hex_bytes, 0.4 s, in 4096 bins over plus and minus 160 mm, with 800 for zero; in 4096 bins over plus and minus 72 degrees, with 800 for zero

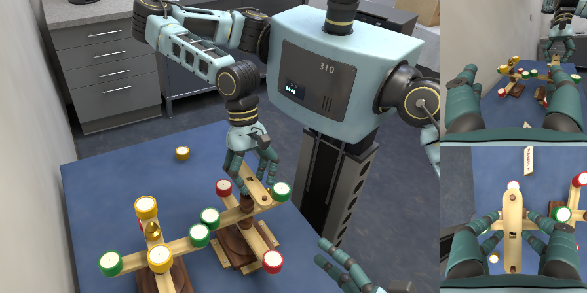R 67 547 530, 16 93 -34, -91 0 -42, 44, tips 18 -30 131, 19 30 131, -19 21 131, -19 -24 132. L 118 476 260, -78 7 62, 62 13 77, 112, tips 19 66 131, 19 -66 131, -19 -66 131, -19 66 131. Base. Camera 808, -1 65 76, 100 1 0

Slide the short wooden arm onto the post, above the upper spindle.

7DA8158618338087C399D800800800800800800800800800800800800800800800800800800000800800800800800800800800800800800800800800800
